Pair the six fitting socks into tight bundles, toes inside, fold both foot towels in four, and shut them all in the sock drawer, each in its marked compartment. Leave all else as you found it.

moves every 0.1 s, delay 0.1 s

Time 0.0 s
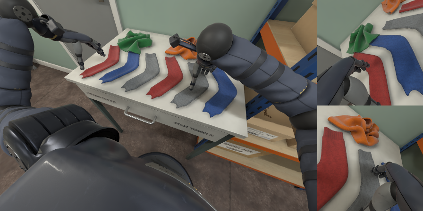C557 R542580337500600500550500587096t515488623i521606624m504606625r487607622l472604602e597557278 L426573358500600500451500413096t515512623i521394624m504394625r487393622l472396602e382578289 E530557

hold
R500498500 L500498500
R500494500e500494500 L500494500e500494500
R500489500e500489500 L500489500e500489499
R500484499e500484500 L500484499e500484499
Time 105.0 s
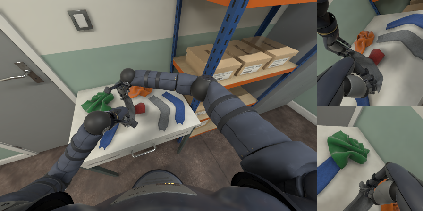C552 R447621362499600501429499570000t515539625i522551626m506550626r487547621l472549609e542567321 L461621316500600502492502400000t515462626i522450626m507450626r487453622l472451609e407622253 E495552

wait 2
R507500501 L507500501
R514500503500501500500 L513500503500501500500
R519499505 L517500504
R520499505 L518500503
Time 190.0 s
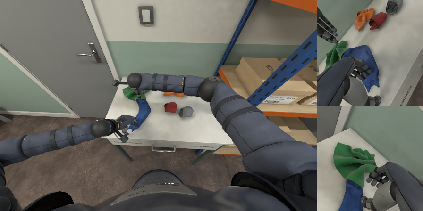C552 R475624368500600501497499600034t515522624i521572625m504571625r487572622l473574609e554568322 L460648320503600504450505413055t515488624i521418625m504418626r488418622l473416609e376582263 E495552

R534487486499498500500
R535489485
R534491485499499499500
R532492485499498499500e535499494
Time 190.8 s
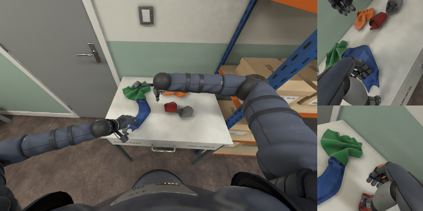C552 R504616355500600501492499600034t515522624i521572625m504571625r487572622l473574609e585565318 L460648320503600504450505413055t515488624i521418625m504418626r488418622l473416609e375582263 E495552

R527495485499498500500
R527496485
R527497485500498500500
R526497485
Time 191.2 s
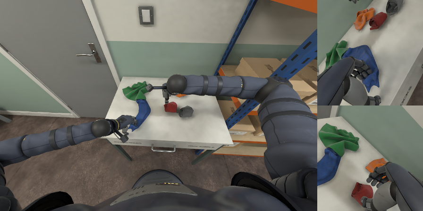C552 R514614349499600501490499599034t515522624i521572625m504571625r487572622l473574609e598563312 L460648320503600504450505413055t515488624i521418625m504418626r488418622l473416609e376582263 E495552

R525497486499499499500
R525497486499499499500
R524498486500498500500
R523499486
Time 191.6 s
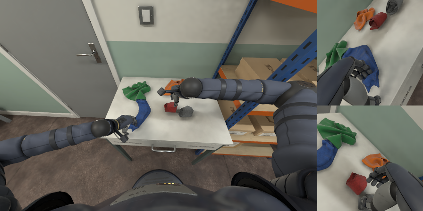C552 R525613343500600501488499599034t515522624i521572625m504571625r487572622l473574609e609562305 L460648320503600504450505413055t515488624i521418625m504418626r488418622l473416609e376582263 E495552

R522499486
R521499487499499500500
R520499488
R517499489500499500500
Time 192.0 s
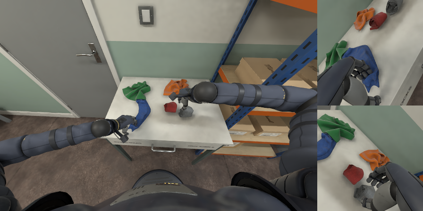C552 R535613337500600500486500599034t515522624i521572625m504571625r487572622l473574609e618561297 L460648320503600504450505413055t515488624i521418625m504418626r488418622l473416609e375582263 E495552

R510500494
R504500498
hold
hold
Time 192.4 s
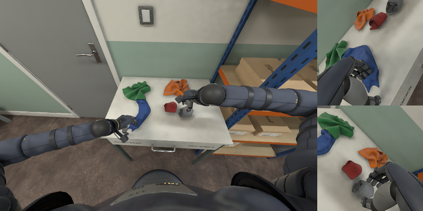C552 R538612336500600500486500599034t515522624i521572625m504571625r487572622l473574609e621560293 L460648320503600504450505413055t515488624i521418625m504418626r488418622l473416609e375582263 E495552

hold
hold
L501496502500499500500
L502492504
L503493505501500500500
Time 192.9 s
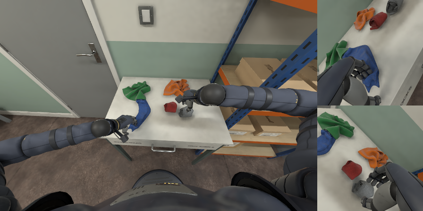C552 R538612336500600500486500599034t515522624i521572625m504571625r487572622l473574609e621560294 L461647321503600504451505413055t515488624i521418625m504418626r488418622l473416609e376582264 E495552

L504497505
L504501505
L504504505
L505507505
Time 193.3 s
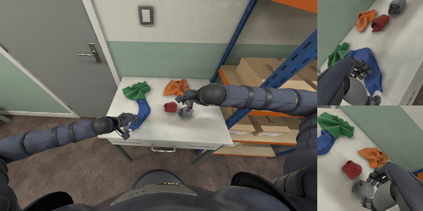C552 R538612336500600500486500599034t515522624i521572625m504571625r487572622l473574609e621560294 L462646323503600505451506413055t515488624i521418625m504418626r488418622l473416609e377583266 E495552

L505508504
L503505502
hold
hold
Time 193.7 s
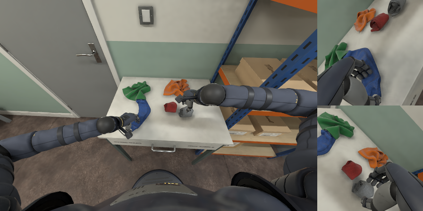C552 R538612336500600500486500599034t515522624i521572625m504571625r487572622l473574609e621560294 L464648325503600505451506413055t515488624i521418625m504418626r488418622l473416609e379585267 E495552

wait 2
L500501500
L500502500
L500503500
L500503500
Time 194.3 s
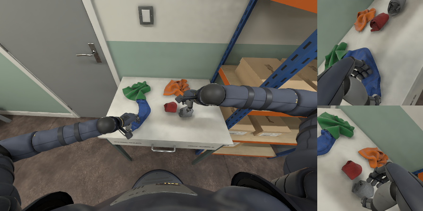C552 R538612336500600500486500599034t515522624i521572625m504571625r487572622l473574609e621560294 L464649325503600505451506413055t515488624i521418625m504418626r488418622l473416609e379585267 E495552

L500503500
hold
L499503500t500499500
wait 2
Lt500495500i500504500m500505500r500504500l500504500
Li500505500r500505500
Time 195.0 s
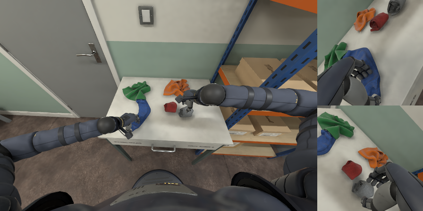C552 R538612336500600500486500599034t515522624i521572625m504571625r487572622l473574609e621560294 L464649325503600505451505413055t515488624i521419625m504419625r488418622l473416609e379585267 E495552

L500503501i500505500m500505500r500505500l500504500
Lt500495500i500505500m500505500r500505500l500504500
L500502501499499501500i500505500m500505500r500505500l500504500
L500502502t500495500i500505500m500505500r500505500l500504500
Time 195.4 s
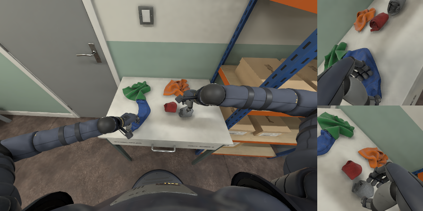C552 R538612336500600500486500599034t515522624i521572625m504571625r487572622l473574609e621560294 L464649325502600505451505413046t515486624i521425625m504425625r488425622l473422609e379585268 E495552

Lt500495500i500505500m500505500r500505500l500504500
L500502501t500495500i500505500m500505500r500505500l500504500
Lt500495500i500505500m500505500r500505500l500504500
L500503500t500495500i500505500m500505500r500505500l500504500
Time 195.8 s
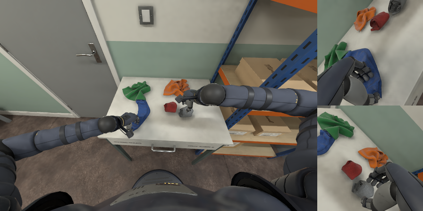C552 R538612336500600500486500599034t515522624i521572625m504571625r487572622l473574609e621560294 L464649326502600504451505413033t515479624i521431625m504432625r488432622l473427609e379585268 E495552

L501503500t500495500i500505500m500505500r500505500l500505500
L501503500499500501500t500495500i500505500m500505500r500505500l500505500
L500503500t500495500i500505500m500505500r500505500l500505500
L500503500t500495500i500505500m500504500r500505500l500505500
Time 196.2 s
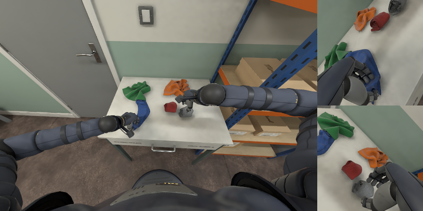C552 R538612336500600500486500599034t515522624i521572625m504571625r487572622l473574609e621560294 L464649326502600504451505413021t515474625i521437625m504438625r488438622l473433609e380586269 E495552

L500503500498500500500t500495500i500505500m500504500r500505500l500505500
Lt500495500i500505500m500504500r500505500l500505500
L500503500t500495500i500505500m500504500r500505500l500505500
L500504500499500501500t500494500i500506500m500504501r500505500l500505500
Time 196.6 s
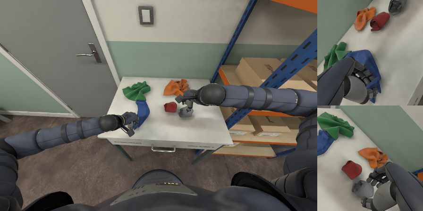C552 R538612336500600500486500599034t515522624i521572625m504571625r487572622l473574609e621560294 L465649327502600503451504413010t515468625i521443626m504443625r488445622l472440609e380586269 E495552

L499504500t500494500i500506500m500504501r500505500l500506500
L499504500t500494499i500506499m500505500r500505500l500506500
L499504500498500501500t500492499i500508498m500506499r500505500l500506500
Lt500496499i500503499m500506500l500505500
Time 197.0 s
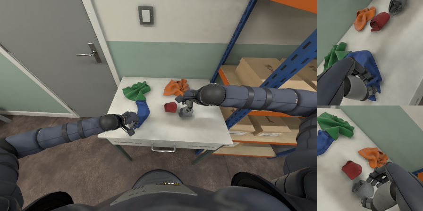C552 R538612336500600500486500599034t515522624i521572625m504571625r487572622l473574609e621560294 L465649327501600503451503413003t515465625i521447626m504448626r488451622l472447610e381585270 E495552

Lt501490497i499506498m500502499
L499503499t502474491i498514495m501506497
Lt504461482i498519491m501508495
Lt505458479i498522490m501510495
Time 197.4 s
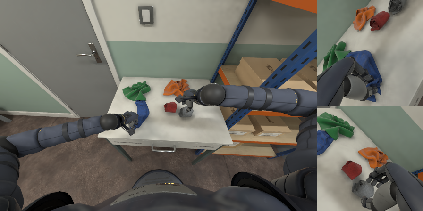C552 R538612336500600500486500599034t515522624i521572625m504571625r487572622l473574609e621560294 L465649327501600502451502413000t514465626i520449626m504450625r488453622l472451610e381585270 E495552

Li498523489
Lt505460479
Lt505459479m502510495
L500503499
Li497524489
hold
L500502500499500501500
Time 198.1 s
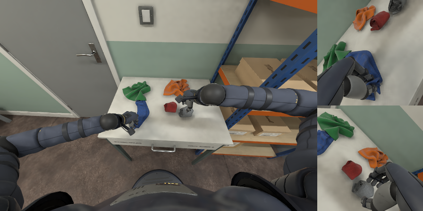C552 R538612336500600500486500599034t515522624i521572625m504571625r487572622l473574609e621560294 L465649327501600502451502413000t515463625i521448626m503451625r488453622l472451610e381585270 E495552

L501497502496500502500m502510495
L501492503493500504500
L502489505491500505500t505459479
L504487506490500506500
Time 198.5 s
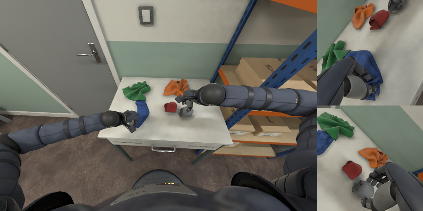C552 R538612336500600500486500599034t515522624i521572625m504571625r487572622l473574609e621560294 L465647327497600495451494413000t515463625i521448626m502452625r488454622l472451610e383583275 E495552

L505488507490500506500
L505489508490500506500
L506490511490500506500
L507491513489500506500
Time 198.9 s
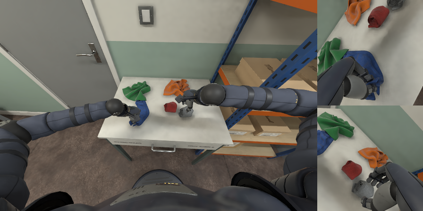C552 R538612336500600500486500599034t515522624i521572625m504571625r487572622l473574609e621560294 L467642330488597480453476415000t515463625i521448626m502452625r488454622l472451610e390579285 E495552

L508493515489500506500
L509494517489499506500
L509498517489499506500
L509501516489500506500
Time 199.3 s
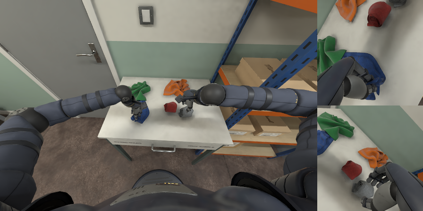C552 R538612336500600500486500599034t515522624i521572625m504571625r487572622l473574609e621560294 L470639337480591463456458420000t515463625i521448626m502452625r488454622l472451610e401577296 E495552

L509504516489500507500
L508506515490499507500
L507508512491499505500
L505509510492500504500
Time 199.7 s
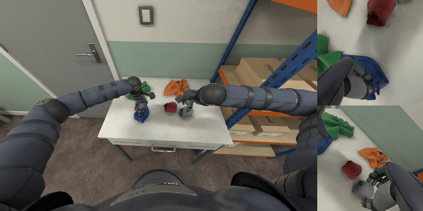C552 R538612336500600500486500599034t515522624i521572625m504571625r487572622l473574609e621560294 L473640343472581449462442428000t515463625i521448626m502452625r488454622l472451610e414577303 E495552

L504511508493500504500m503510495
L503512507494499504500
L502513505494499504500
L502511503495500503500
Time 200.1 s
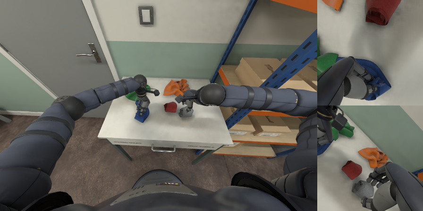C552 R538612336500600500486500599034t515522624i521572625m504571625r487572622l473574609e621560294 L475645346468573440466432435000t515463625i521448626m502453625r488454622l472451610e425579306 E495552

L501506501
L500502500
hold
hold
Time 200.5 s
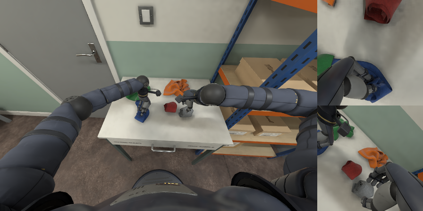C552 R538612336500600500486500599034t515522624i521572625m504571625r487572622l473574609e621560294 L475647346467571437467429438000t515463625i521448626m502453625r488454622l472451610e427579307 E495552

L499497499t505460480i498523489m503509495r500498500l500499500
L498493497t503476489i499510495m502499498r499491501l500494500e494494501
L498491498t501502498i500490500m500486500r499481501l498479501
L499491499501499500500t499518499i500482500m500479500r499473501l499477501
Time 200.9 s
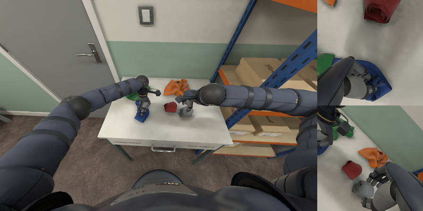C552 R538612336500600500486500599034t515522624i521572625m504571625r487572622l473574609e621560294 L475645345467571438467429437000t516462625i521445627m504449625r487448622l472447610e425578307 E495552

L501491502502500499500t499522500i500480499m500481500r501481500l501482499
L503491505504500498500m500486500r501492498l502491499
L504491507504500497500t500505500i500495499m500494500r501498499l501495499
L504491507504500497500r500499499
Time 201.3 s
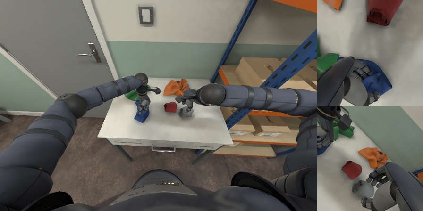C552 R538612336500600500486500599034t515522624i521572625m504571625r487572622l473574609e621560294 L475641347469574441466433434041t515482624i521425625m504427625r488426622l472425610e423576307 E495552

L502491505506500497500r500499500
L501491502508500496500
L499490499509500495500
L498489498511500495500
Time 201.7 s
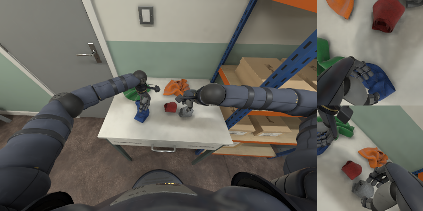C552 R538612336500600500486500599034t515522624i521572625m504571625r487572622l473574609e621560294 L476638349473581448462442428041t515481624i521426625m504426625r488425622l472423609e417575305 E495552

L498489497511500494500
L498490495511500494500
L497491494510500494500
L497491493510500494500
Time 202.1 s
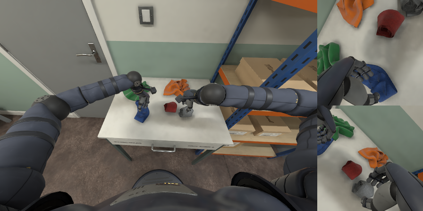C552 R538612336500600500486500599034t515522624i521572625m504571625r487572622l473574609e621560294 L476634348480591463458458420041t515481624i521426625m504426625r488425622l472423609e407574301 E495552

L496491493509500495500
L496492492509500495500e480497488
L496493492508500495500
L496493492507500496500
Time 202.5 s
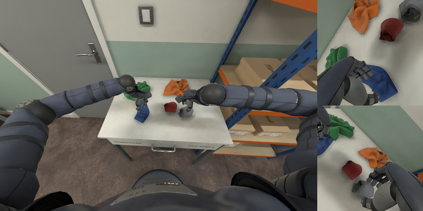C552 R538612336500600500486500599034t515522624i521572625m504571625r487572622l473574609e621560294 L475630345488597477455474415041t515481624i521426625m504426625r488425622l472423609e398574295 E495552

L497496495
hold
L500500500
L500500500500500500500
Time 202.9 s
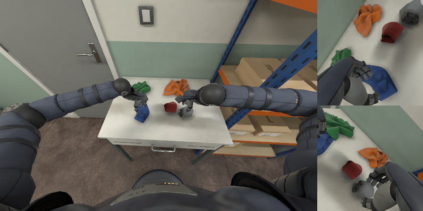C552 R538612336500600500486500599034t515522624i521572625m504571625r487572622l473574609e621560294 L474629344490598482454479413041t515481624i521426625m504426625r488425622l472423609e396574293 E495552

L500501499t500501500i500499500m500499500r500499500l500499500
L497506495504499498500
L494512490507499496500
L492518488509499495500
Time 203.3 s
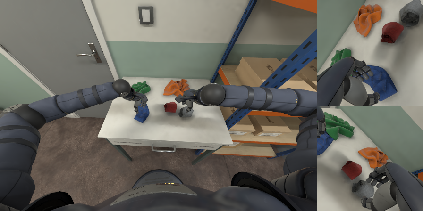C552 R537612336500600500486500599034t515522624i521572625m504571625r487572622l473574609e621560294 L473631343492599485455483412042t515482624i521425625m504425625r488424622l472422609e393576290 E495552

L493521488510499495500
L495524490510499495500
L497526493510499495500
L498526496508500495500
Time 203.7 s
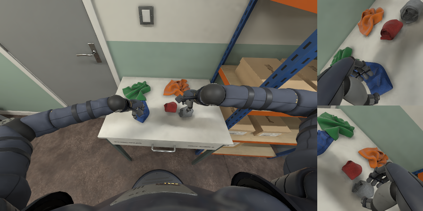C552 R538612336500600500486500599034t515522624i521572625m504571625r487572622l473574609e621560294 L471640339500600500455500410042t515482624i521425625m504425625r488424622l472422609e387584280 E495552

L499524497506500496500
L499515498504500498500
hold
R500500500 L500501500
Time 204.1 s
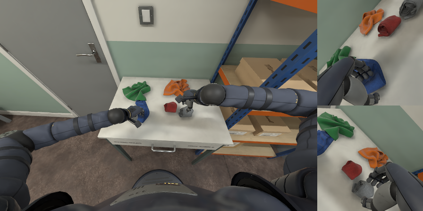C552 R538612336500600500486500599034t515522624i521572625m504571625r487572622l473574609e621560294 L471648338504600508455509411042t515482624i521424625m504425625r488424622l472422609e386588276 E495552

hold
hold
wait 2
L500502500
hold
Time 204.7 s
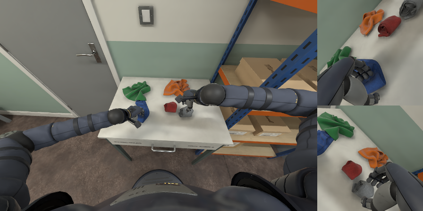C552 R537612336500600500486500599034t515522624i521572625m504571625r487572622l473574609e621560294 L470648338504600508455509411042t515482624i521425625m504425625r488424622l472422609e386588276 E495552

L500502500
Li500500501
L499503500
Lm500499500
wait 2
Lt500495500i500507499m500504500r500505500l500505500
L499503499499500501500
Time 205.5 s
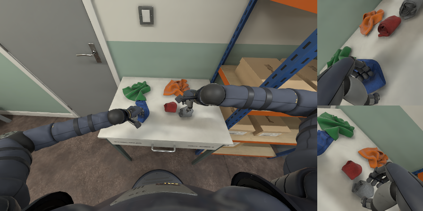C552 R537612336500600500486500599034t515522624i521572625m504571625r487572622l473574609e621560294 L470648338505600509455510411042t515482624i521425626m504425625r488424622l472422609e386588276 E495552

L499503498498500501500t500495500m500504500r500505500l500505500
L499503497t500496500i500505500m500504501r500505500l501505500
Lt500496500m500504501r500505500l501505500
L498504497498500501500t500496500i500505500m500504500r500505500l500505500
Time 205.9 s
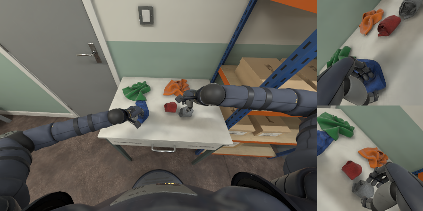C552 R537612336500600500486500599034t515522624i521572625m504571625r487572622l473574609e621560294 L470648338504600508455509411030t515476624i521431625m504430625r488431622l473430609e386588276 E495552

L498504497t500496500i500506500m500505500r500505500l500505500
L498504497t500495500m500505500r500505500l500505500
L498504497498500501500t500495500i500506500r500505500l500505500
L498505497t500495500i500506500m500504501r500506500l500505500
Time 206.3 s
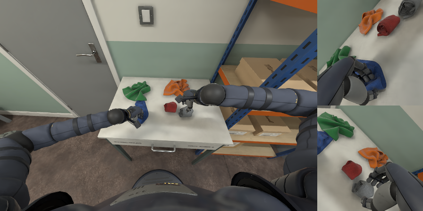C552 R537612336500600500486500599034t515522624i521572625m504571625r487572622l473574609e621560294 L470648337504600507455508411020t515471625i521436626m504436625r488437622l472436609e386588276 E495552

L498505497498499501500t500495500i500507500m500504501r500506500l500505500
L498505497t500495500i500507499m500505500r500506500l500505500
L498505496498500501500t500494500i500508499m500505500r500506500l500505500
L497505496497500501500t500493499m500505500r500506499l500506500
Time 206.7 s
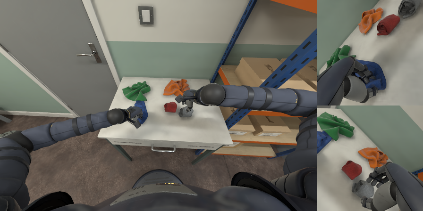C552 R537612336500600500486500599034t515522624i521572625m504571625r487572622l473574609e621560294 L470648337503600506456507411010t515467625i521442626m504441625r487444622l472443609e386588276 E495552

Lt500492499i500502499m500505500r500507499l500506500
L498505497498500501500t500496499m500505500r500506499l500506500
L498505497m500506500
L498504498t501485495i499509497m500503498r501500500l501500500
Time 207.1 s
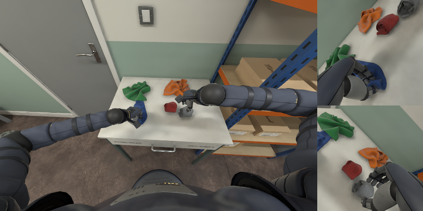C552 R537612336500600500486500599034t515522624i521572625m504571625r487572622l473574609e621560294 L469648336502600504455505411007t515466626i522443626m504445626r487451622l472450610e385587276 E495552

Lt502471488i499515494m501505496r500499500
Lt504461480i498521491m501508495
Lt504462480
hold
hold
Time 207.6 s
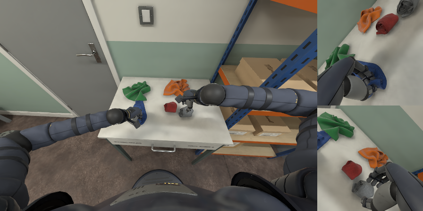C552 R537612336500600500486500599034t515522624i521572625m504571625r487572622l473574609e621560294 L469648335502600504455505411002t516462624i523444626m504445625r487451622l473449610e385587276 E495552

L499500500496498502500
L499496501493495503500
L500493503492494503500t504464481m500510495
L501491505492494504500
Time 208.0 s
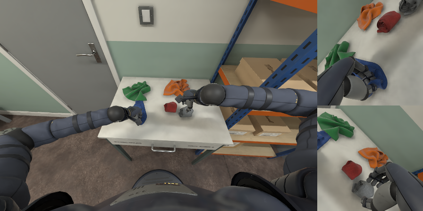C552 R537612336500600500486500599034t515522624i521572625m504571625r487572622l473574609e621560294 L469646335499600496461496408002t516461624i523444626m504445625r487451622l473449610e387586279 E495552

L501489506492494504500
L501489506492494503500
L501491507491493503500
L501492509491492504500
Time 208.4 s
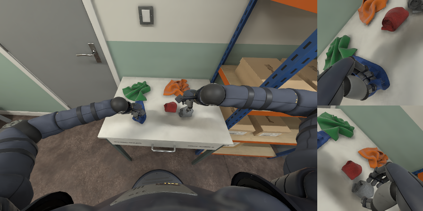C552 R537612336500600500486500599034t515522624i521572625m504571625r487572622l473574609e621560294 L469642338495598483470483406002t516461624i523444626m503445625r487451622l473449610e392583286 E495552

L501492511490492503500
L500492513490492503500
L500493515490491503500
L501494516490491502500
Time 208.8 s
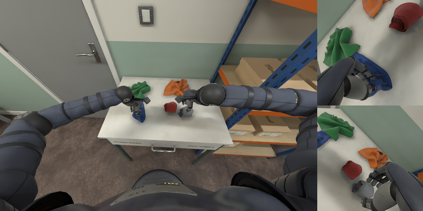C552 R537612336500600500486500599034t515522624i521572625m504571625r487572622l473574609e621560294 L469638343494594468484467407001t516461624i523444626m503445625r487451622l473449610e399581293 E495552

L501497516491491501500
L500500516491491501500
L500503515490491501500
L500504515490491501500
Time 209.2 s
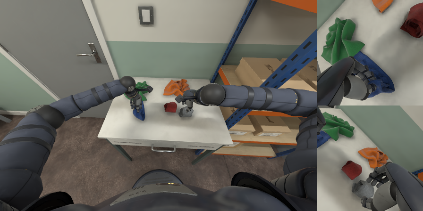C552 R537612336500600500486500599034t515522624i521572625m504571625r487572622l473574609e621560294 L469638349498588453497453412001t515460624i523444626m503445625r487451622l473449610e407580298 E495552

L500505514491491501500
L500505512492491500500
L500507510492491500500
L500508509493491499500
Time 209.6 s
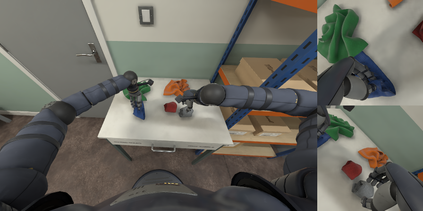C552 R537612336500600500486500599034t515522624i521572625m504571625r487572622l473574609e621560294 L470640354505581442509442419001t515460624i523444626m503445625r487451622l473449610e415581302 E495552

L499510507494491499500
L499511505495492499500
L499511504495492499500
L499511504496493500500
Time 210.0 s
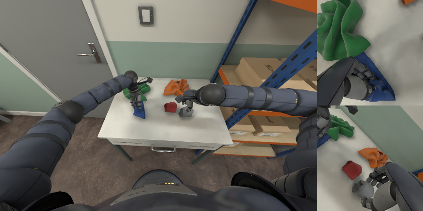C552 R537612336500600500486500599034t515522624i521572625m504571625r487572622l473574609e621560294 L470645356515576436518434427001t515460624i523444626m503445625r487451622l473449610e420582303 E495552

L500507502497496500500
hold
hold
hold
hold
